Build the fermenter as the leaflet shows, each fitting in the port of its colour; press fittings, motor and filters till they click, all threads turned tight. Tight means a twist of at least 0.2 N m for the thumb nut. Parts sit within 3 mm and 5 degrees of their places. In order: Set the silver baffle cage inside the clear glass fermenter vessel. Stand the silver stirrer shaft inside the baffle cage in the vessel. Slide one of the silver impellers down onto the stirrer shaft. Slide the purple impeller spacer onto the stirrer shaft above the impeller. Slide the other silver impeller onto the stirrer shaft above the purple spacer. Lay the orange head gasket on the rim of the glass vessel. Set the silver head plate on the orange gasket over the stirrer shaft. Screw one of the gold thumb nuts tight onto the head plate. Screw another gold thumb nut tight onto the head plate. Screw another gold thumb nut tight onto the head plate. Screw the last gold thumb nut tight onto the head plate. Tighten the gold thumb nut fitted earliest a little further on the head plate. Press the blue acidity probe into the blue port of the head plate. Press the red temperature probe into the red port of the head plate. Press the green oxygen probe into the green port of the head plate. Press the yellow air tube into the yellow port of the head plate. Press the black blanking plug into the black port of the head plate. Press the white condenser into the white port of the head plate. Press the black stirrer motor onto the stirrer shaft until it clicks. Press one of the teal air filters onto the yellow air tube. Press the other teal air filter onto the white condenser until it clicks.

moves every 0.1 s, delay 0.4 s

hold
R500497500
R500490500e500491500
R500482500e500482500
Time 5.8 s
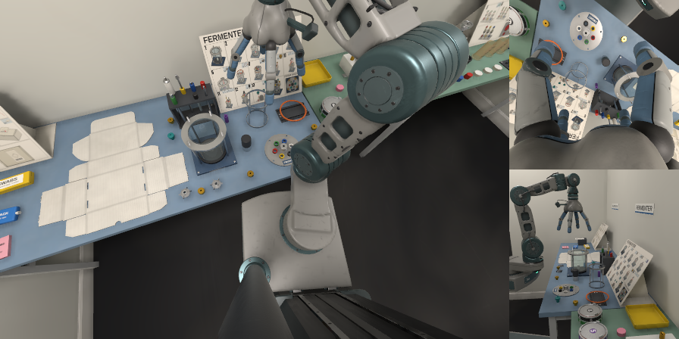C567 R507587361500600500400500492160t500407658i593500658m500593658r407500658e547544305

R500477500e500477500
R500478500e500478500
R500483500e501480499
R500492500e501488499
hold
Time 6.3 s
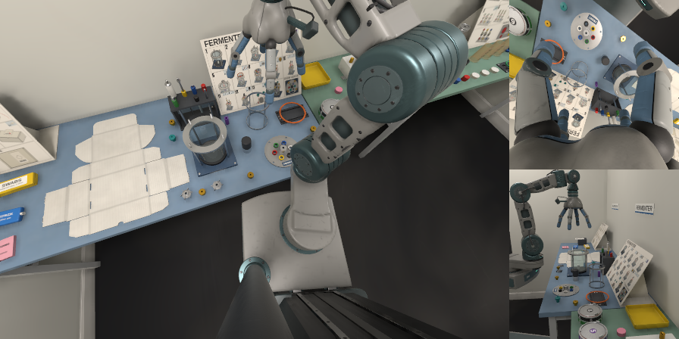C567 R507587361500600500400500492160t500407658i593500658m500593658r407500658e547545305

hold
hold
hold
R499513510500507500500t500504500i496500500m500496500r504500500
R497528521500514500500t500512500i488500500m500488500r512500500
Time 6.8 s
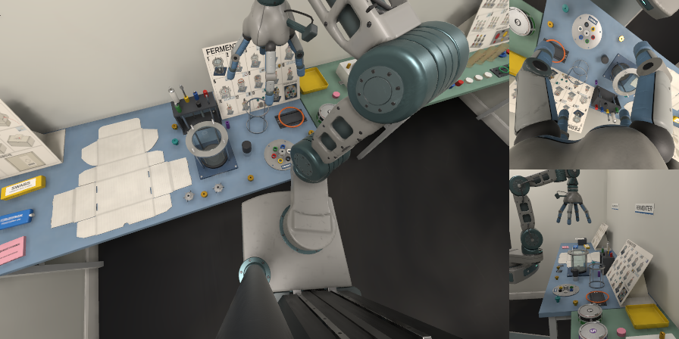C567 R507588361500600500400500492160t500407658i593500658m500593658r407500658e547544305

R496541531500520500500t500512500
R495547536500525500500t500511499i489500499m500489499r511500499
R495551538500527500500t500511499i490500499m500490499r510500499
R495552539501527500500t500510500i489500500m500489500r511500500
R495551538501527500500t500506501i491500501m500491501r509500501
R495549536501527500500t500520500i469500499m500469499r531500499
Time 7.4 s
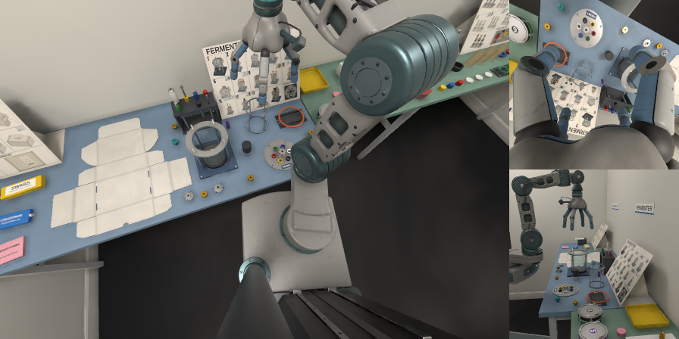C567 R505598369500600500400500510147t500417658i584500658m500584658r416500658e544543309

R495545530501526500500t500506500i492500500m500492500r508500500
R497541522502523500500t500516498i475500497m500475497r525500497
R498534512502516500500t500490500i513500500m500513500r487500500
R499526505501510500500t500490500i514500500m500514500r486500500
R500515501501505501500
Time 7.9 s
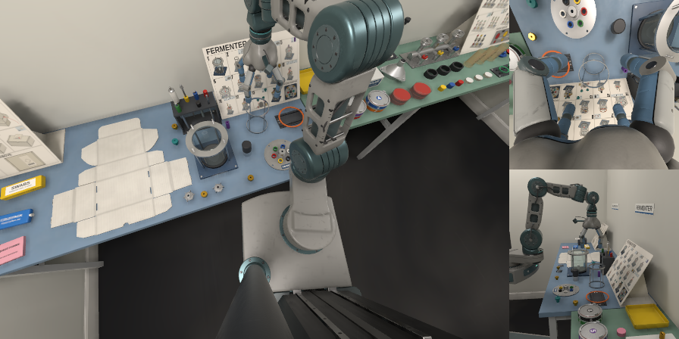C567 R503624388500600499417501556113t500434658i565500658m500565658r435500658e534545326

hold
R500500500
R500500500500500500500
R499502500
R500510499500498500500
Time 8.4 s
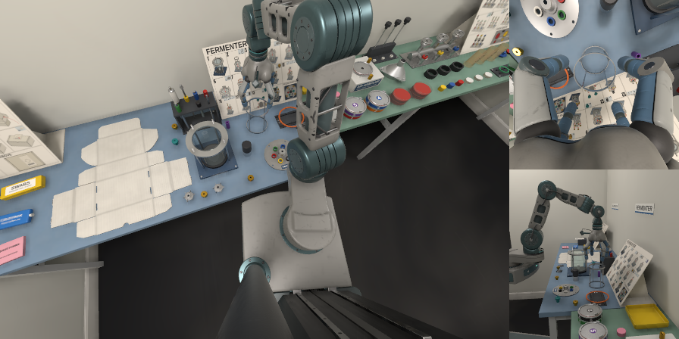C567 R502641395500600500435500576116t500432658i567500658m500567658r433500658e529548334

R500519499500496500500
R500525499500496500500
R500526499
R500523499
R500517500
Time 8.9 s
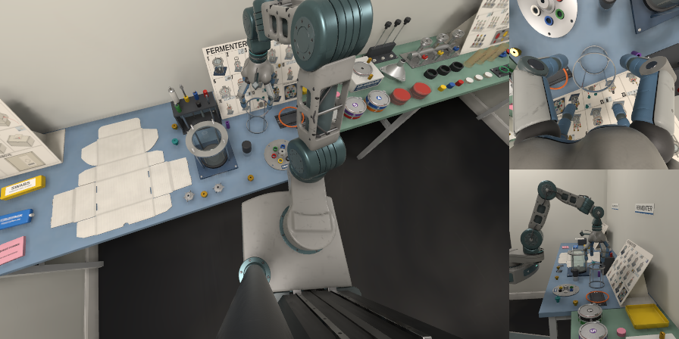C567 R501642395500600500434500575119t500431657i569500658m500569658r431500658e529548335

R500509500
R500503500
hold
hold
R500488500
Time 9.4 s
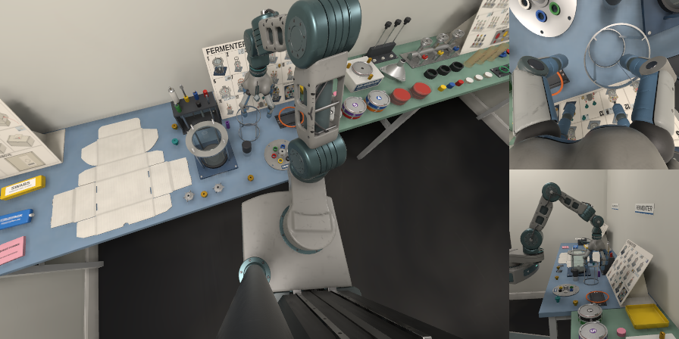C567 R501654394500600500432500573119t500431657i569500658m500569658r431500658e527550339

R500476500
R500470500
R500472500
R500482500
hold
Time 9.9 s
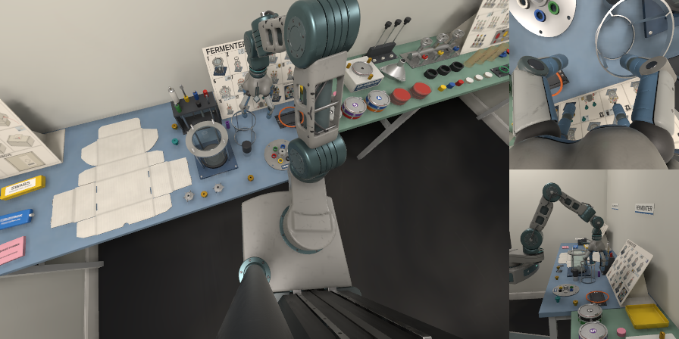C567 R501654394500600500432500573119t500431657i569500658m500569658r431500658e527550339

hold
hold
R492494490
R484487480
R477483471
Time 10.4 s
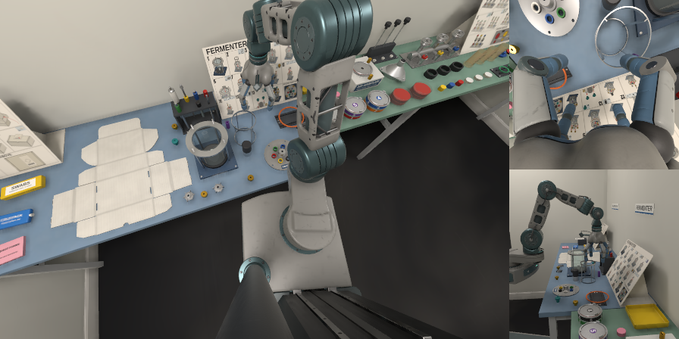C567 R501643394500600500432500573119t500431657i569500658m500569658r431500658e529548334

R475482468
R476489470
R480498475
R488510486499500500500
R496516495
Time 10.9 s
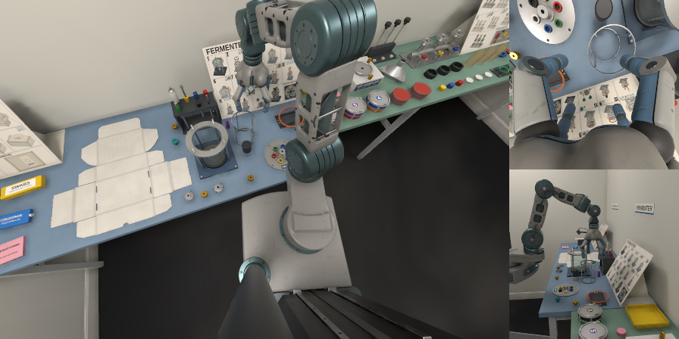C567 R496638387500600501432499573119t500431657i569500658m500569658r431500658e528546329

R500512499
hold
hold
hold
R501511501
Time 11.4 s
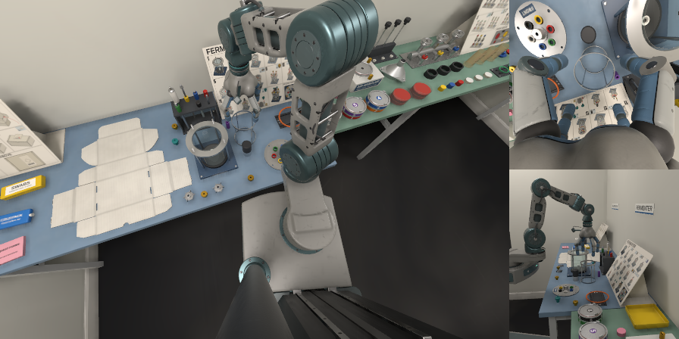C567 R487639377500600500432500573119t500431657i569500658m500569658r431500658e526545323

R501522500
R501528500
R500527500
R500523500
R500518500
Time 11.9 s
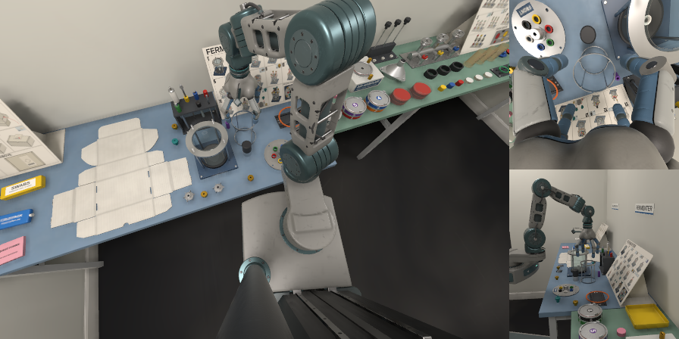C567 R487642377500600500432500573119t500431657i569500658m500569658r431500658e526545324

R501510500
hold
hold
hold
Rt500506500i495500500m500495500r505500500
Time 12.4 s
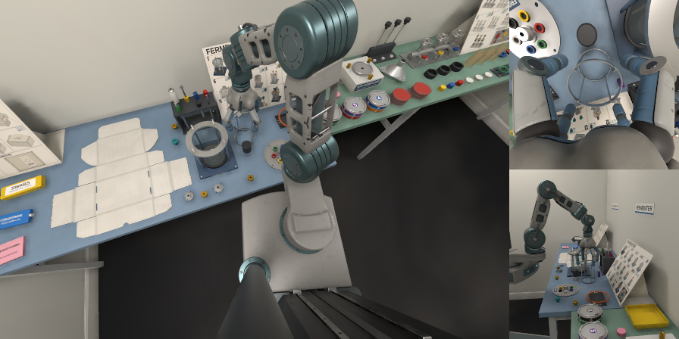C567 R488655377500600500432500573119t500431657i569500658m500569658r431500658e522547330

Rt500512500i489500500m500489500r511500500
Rt500512500i489500500m500489500r511500500
Rt500512500i489500500m500489500r511500500
Rt500505500i501500500m500496500r510500500
Rt500505499i492500499m500491499r507500499
Rt500510499i481500498m500481498r515500498
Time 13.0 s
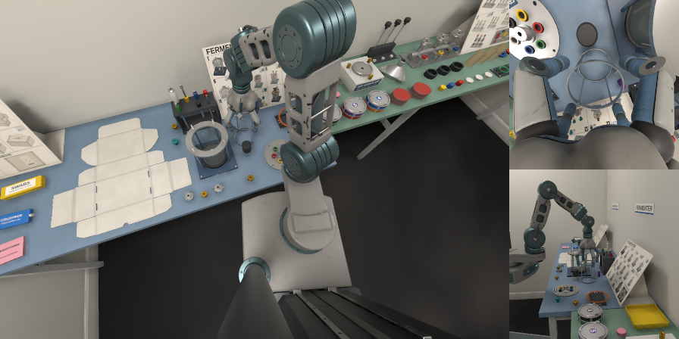C567 R488655377500600500432500573109t500437658i565500658m500565658r435500658e522547330

Rt500516497i472500495m500473495r522500495
R500497500i474500496r522500496
R500482500
R500465500
R499449500500502500500
R499439500500505499500
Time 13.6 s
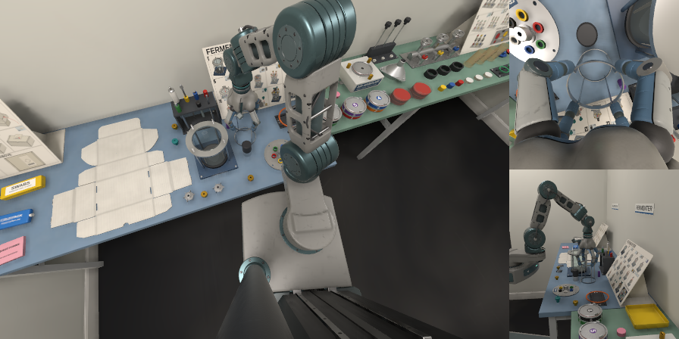C567 R488655377500600500432500573096t500444657i559500658m500559658r444500658e522547330

R498434499500508499500
R495435496500509500500
R486439489500510500500
R475445481499510500500
R463457471499510500500
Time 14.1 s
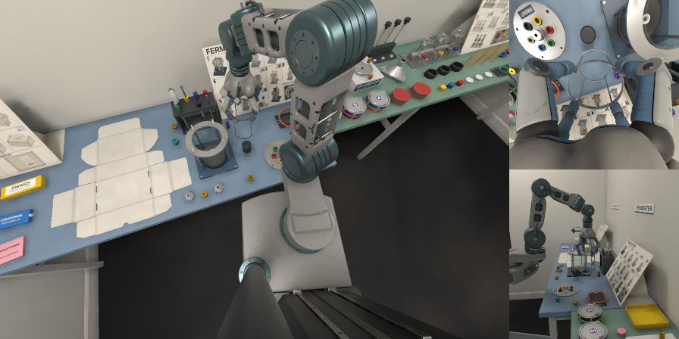C567 R488636377500600500434500575096t500444657i559500658m500559658r444500657e527544322

R456470465500510499500i474501496m501474496r522501496
R452483462500509499500i474501496m501474496r522501496
R452494461500509500500i474501496m501474496r522501497
R459507467500509500500i474501496m502474496r521501497
R469516475500508500500i474501496m502474496r521501496
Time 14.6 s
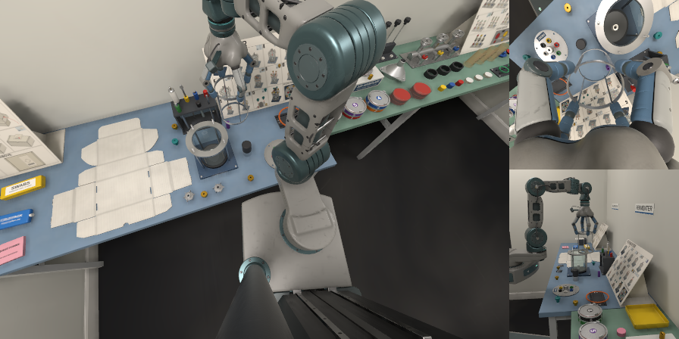C567 R478606369500600500448500586096t500444657i559500658m500559658r444500657e525543314

R482522486499506500500i475501496m502474496r522501496
R493523494i475501496m502474496r522501496
R500515499500501501500i474501496m502474496r522501496
R501506500i474501496m502474496r522501496
Ri474501496m502474496r522501496
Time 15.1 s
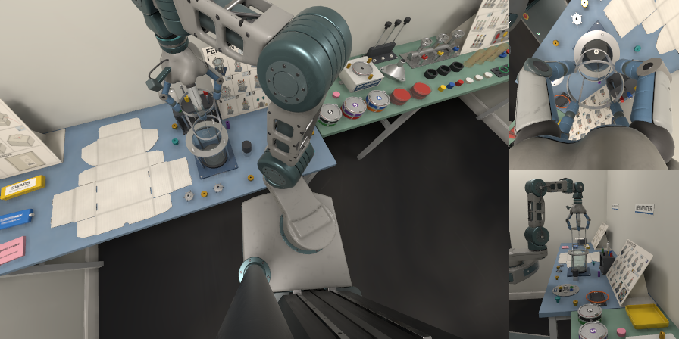C567 R456605351501600501463500593096t500444657i559500658m500559658r444500657e515543310

Ri475501496m502474496r522501496
R501501501i475502496m502474496r522502496
R502512500i474502496m502474496r522502496
R502524500i474502496m502474496r522502496
R501532500i474502496m503474496r522502496
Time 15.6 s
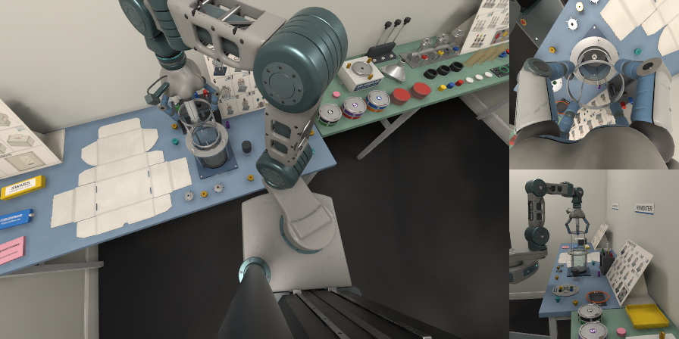C567 R454612349500600500466500594096t500444657i559500658m500559658r444500657e514543310

R501535500i474502496m503474496r522502496
R501536500i474502496m503474496r522502496
R501535500i474502496m503474496r522502496
R501534500i474502496m503474496r522502496
R501531500i474502496m503474496r522502496
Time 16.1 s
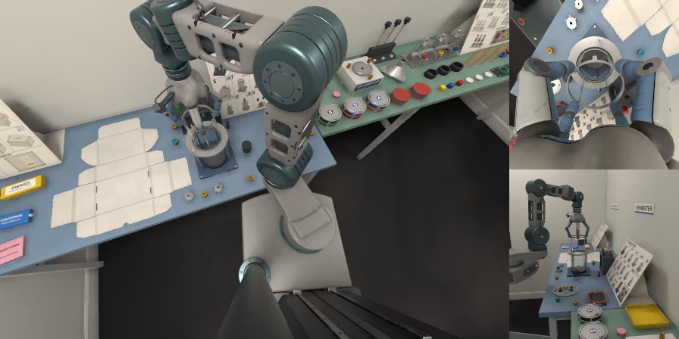C567 R455620349500600500466500594096t500444657i559500658m500559658r444500657e514543310

R501525500i474502496m503474496r522502496
R501518500i474502496m503474496r522502496
R501509500i474502495m503474495r522502496
R500503500i474502495m503474495r521502496
R500500500i474502495m503474495r521502496
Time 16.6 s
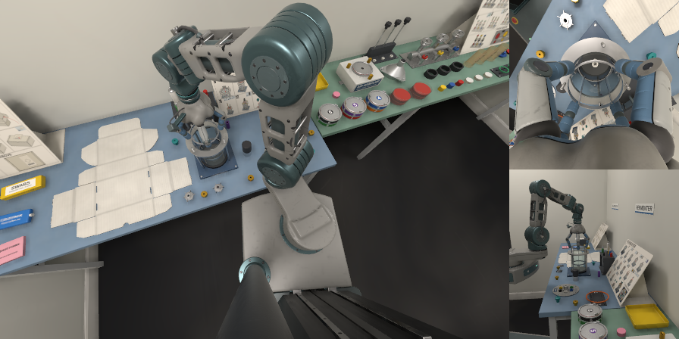C567 R455639349500600500466500594096t500444657i559500658m500559658r444500657e510544314

Ri475502496m503474496r521502496
Rt500511499i481502498m503481498r516502498
Rt500504500i493501500m501493500r505501500
Rt500499500i501500500m500501500r499500500
Rt500497500i503500500m500503500r497500500
Rt500495500i505500500m500505500r495500500
Rt500491500i508500500m500508500r491500500
Rt500493500i504500500m500504500r493500500
Rm500501500r496500500
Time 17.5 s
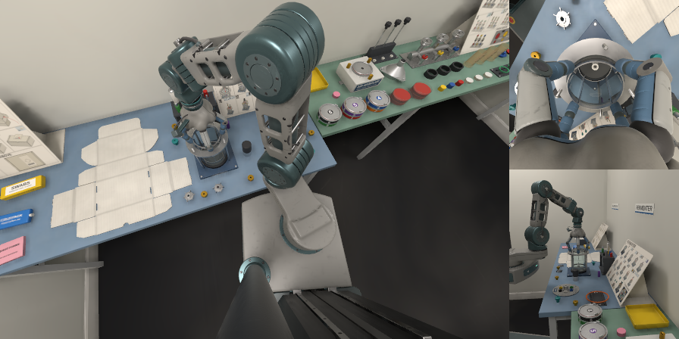C567 R455644349500600500466500594098t500443657i560500658m500560658r443500658e508545315

R500497500i499500500
R500485500
R500475500
R501480499
hold
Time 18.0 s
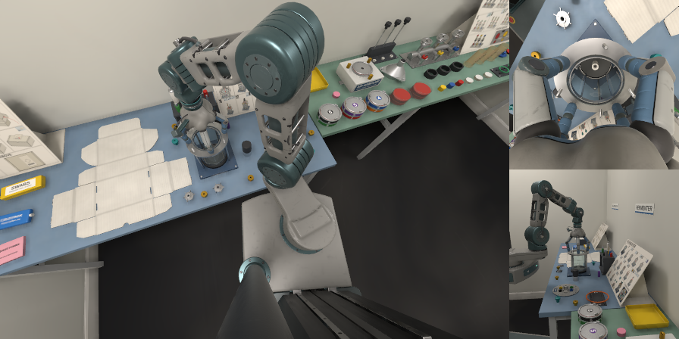C567 R455644349500600500466500594113t500434657i566500658m500567658r435500658e508545315

hold
hold
R499488509500505500500t500507501i495500500m500495500r505500500
R498477519500511500500t500513501i489500500m500489500r511500500
R496480537500516500500t500512500i488500500m500489500r511500500
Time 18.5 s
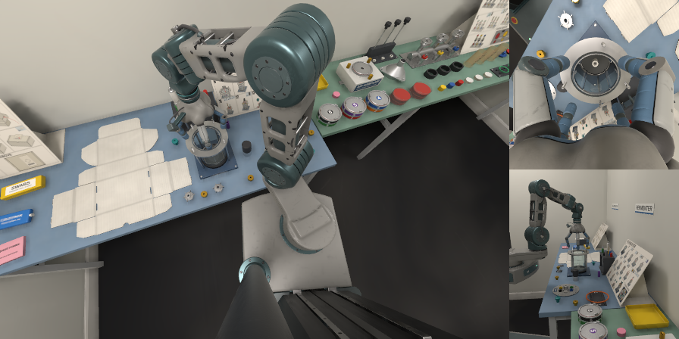C567 R455636349500600500466500594113t500434657i566500658m500566658r435500658e511544313

R494489551500519500500t500511500i488500500m500489500r512500500
R493494560500521500500t500512500i488500500m500488500r512500500
R494495561500521500500t500512500i488500500m500488500r512500500
R494495559501521500500t500513500i488500500m500487500r512500500
R494497557501521500500t500513500i487500500m500487500r513500500
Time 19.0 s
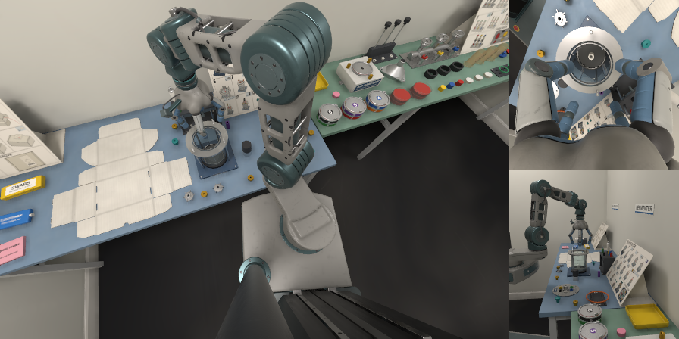C567 R454630357500600500479500598094t500445658i557500658m500558658r443500658e509545316

R494502549501519500500t500513500i487500500m500487500r513500500
R496508538501517500500t500513500i487500500m500487500r513500500
R497515522501513500500t500506499i487500499m500487499r513500499
R499519509501508501500t500506499i494500499m500492499r506500499
R499514501501504501500i494500500m500494500r506500500
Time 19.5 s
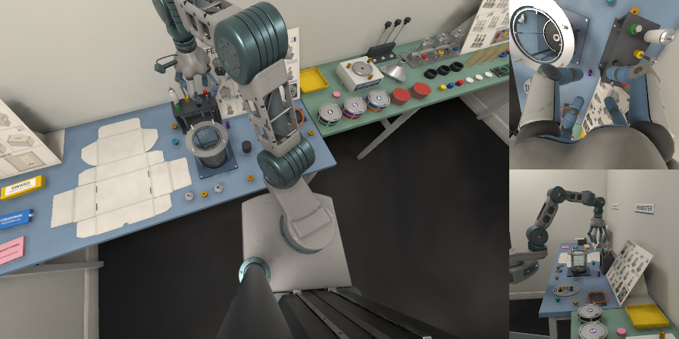C567 R450627388501600499518501598057t500464658i540500658m500540658r460500658e497553334

Rt500501499i498500499m500498499r502500499
Rt500505498i491500497m500491497r509500497
Rt500502499i496500498m500496498r504500498
Rt500507498i489500496m500489496r511500496
Rt500510495i484500492m500484492r516500492
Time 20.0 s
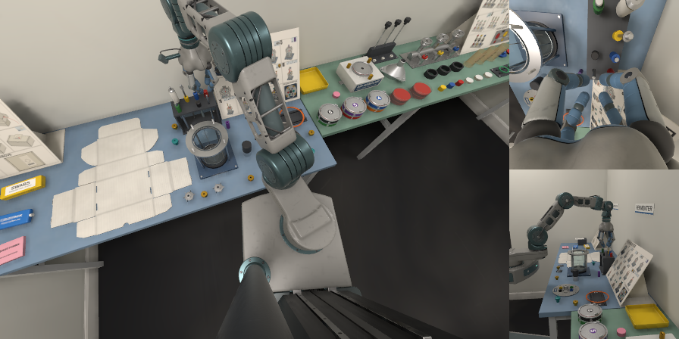C567 R449634399500600499537500593029t500477657i525500657m500525657r475500657e492560342

R501508500t500496502i505500502m500504502r495500502
R501521499t500499501i501500501m500501501r499500501
R501529499t500493504i509500505m500509505r490500505
R500528499i505500503
R500520499
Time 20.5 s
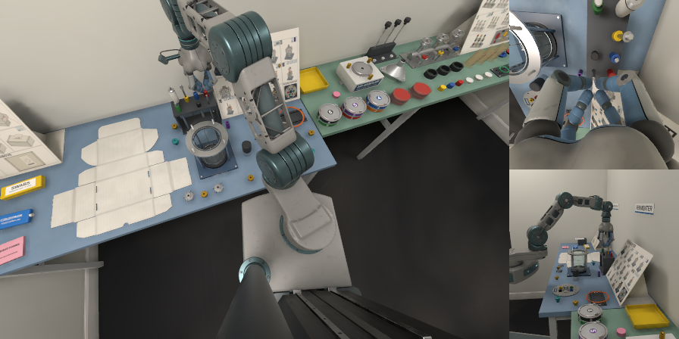C567 R449634399500600500538500593009t500485654i513500653m500513653r487500653e492560342

R500509500r498500501
hold
hold
hold
Rt500505500i496500500m500495500r504500500
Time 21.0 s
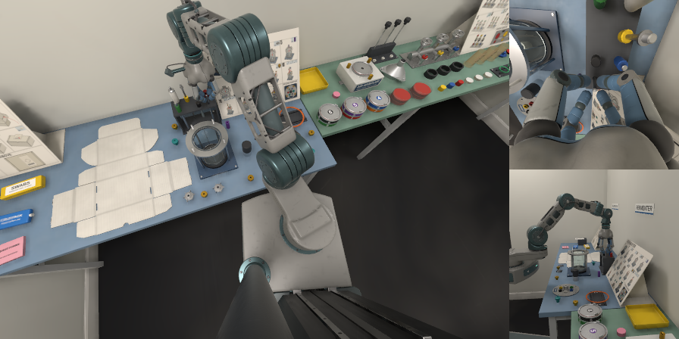C567 R449646398500600500537500593023t500479657i520500657m500520657r479500657e491561343

hold
Rt500505500i495500500m500495500r505500500
Rt500505500i495500500m500495500r505500500
Rt500505500i495500500m500495500r505500500
Rt500505500i495500500m500495500r505500500
Rt500505500i495500500m500495500r505500500
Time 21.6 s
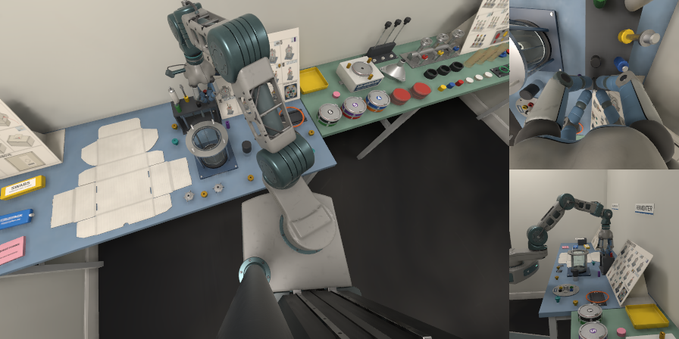C567 R449646399500600500537500593015t500483658i518500657m500517658r482500657e491562344

Rt500501500i495500500m500499500r505500500
Ri500500499r505500500
Rt500504498i496500497m500494497r504500498
Rt500508496i491500495m500489495r508500495
Rt500506497i492500496m500492496r505500496
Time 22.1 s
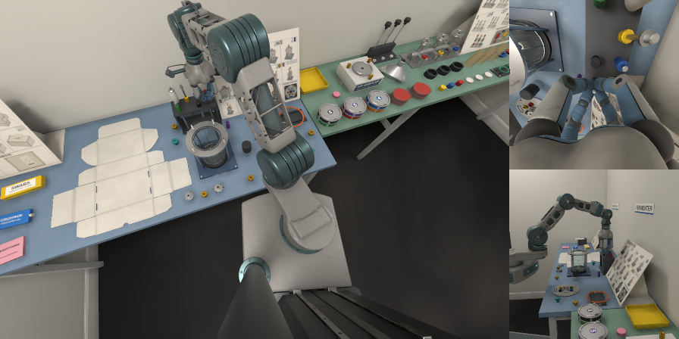C567 R449646399500600500537500593005t500488659i512500658m500512659r488500658e491561344

R500491500t500505498i493500497
R500476500
R500458500
R501446500
R500439500t500506497i492500496m500492496r506500497
R500438499m500491496r507500497
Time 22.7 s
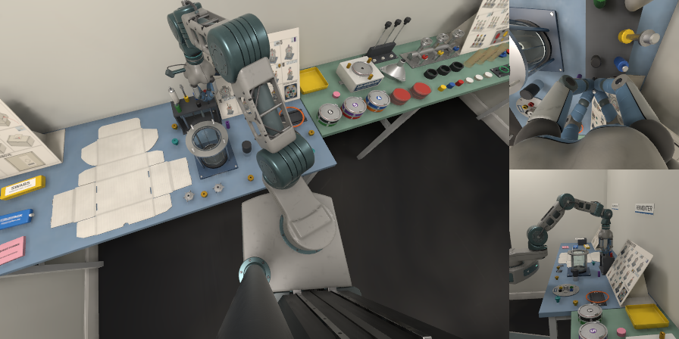C567 R449645398500600500537500593003t500489658i512500657m500512658r489500657e492561343

R500440493500498499500i491500496m500490495r507500496
R502444481500494499500
R504456466499491500500
R505473450499487500500
R505486440500485500500
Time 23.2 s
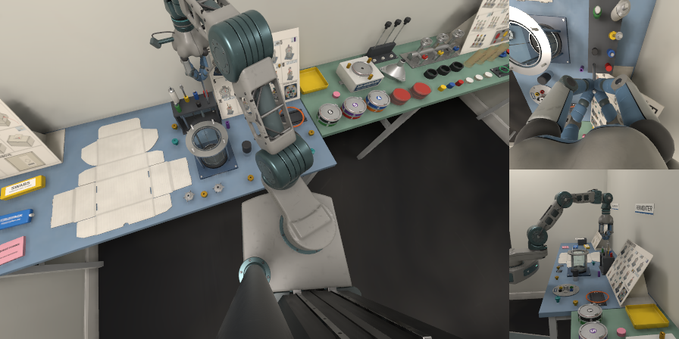C567 R449618398500600500538500593003t500489658i512500658m500512658r489500657e493559341

R506491437500485500500
R507496437499485499500
R507501438499485499500
R505515448499485499500
R504535465499485499500
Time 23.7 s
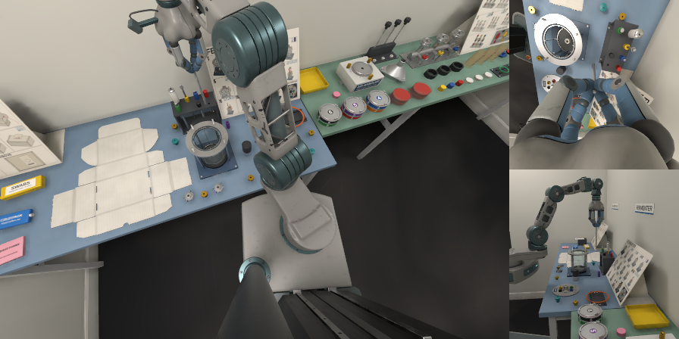C567 R451598379500600501520499598003t500489658i511500658m500511658r489500657e499549326

R502548482500485499500
R501548493500487500500
R501539499499490500500
R500531500499493500500
R500520501500496501500
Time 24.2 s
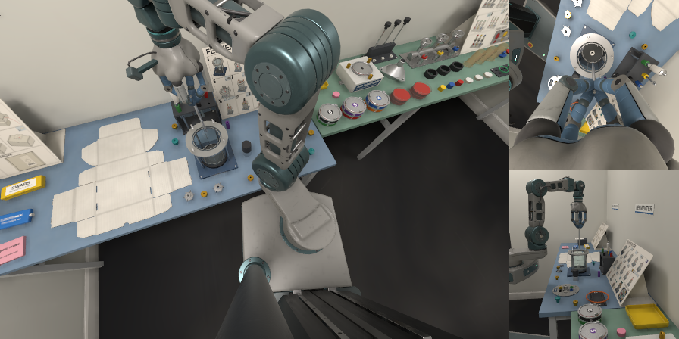C567 R454604351500600500493500600003t500489658i511500658m500511658r489500657e512543309

R501508500500498501500
R501501500
hold
hold
R497507500
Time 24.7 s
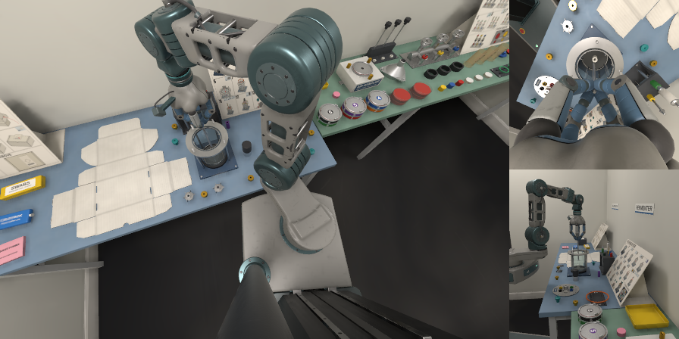C567 R455624349500600500476500597003t500489658i511500658m500511658r489500657e513543309

R495515500
R495520500
R498520500
R501519500
R502518500
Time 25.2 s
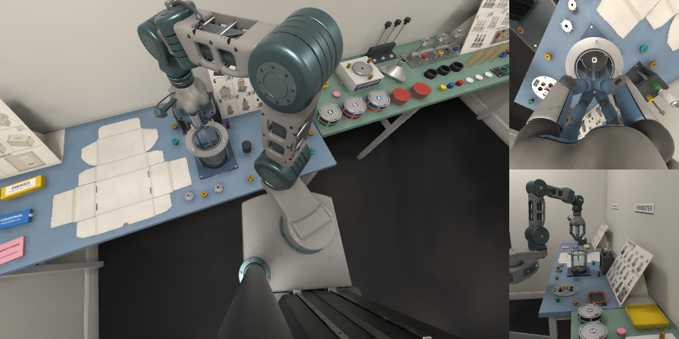C567 R454625349500600500475500597003t500489658i511500658m500511658r489500657e512543310

R503517500
R504515500
R503508500
hold
hold
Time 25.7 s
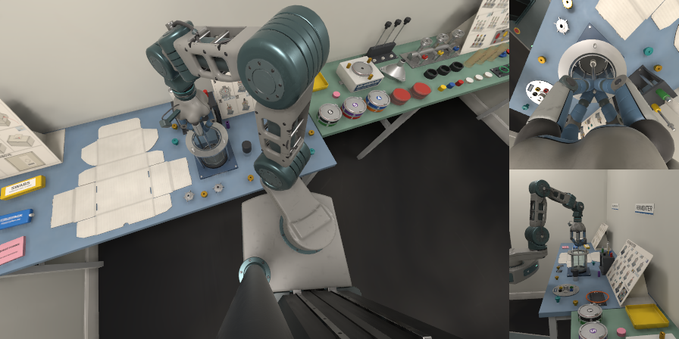C567 R453636349500600500476500597003t500489658i511500658m500511658r489500657e509544312

Rt500505498i493500497m501493497r505500498
Rt500502499i498500499m500498499r502500499
Rt500499500i501500500m500501500r499500500
Rt500497500i503500500m500503500r497500500
Rt500495500i505500500m500505500r495500500
Rt500483499i516500499m500516499r484500500
Rt500477499i523500499m500523499r477500500
Ri519500499m500518499r481500500
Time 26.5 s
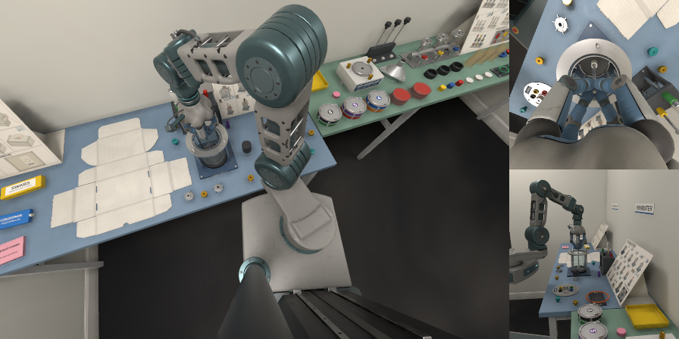C567 R454640349500600500475500597006t500488658i513500658m500513659r488500657e509544313

Ri511500500r489500500
Ri504500500
R500497500
R499483499
R497470495500499500500
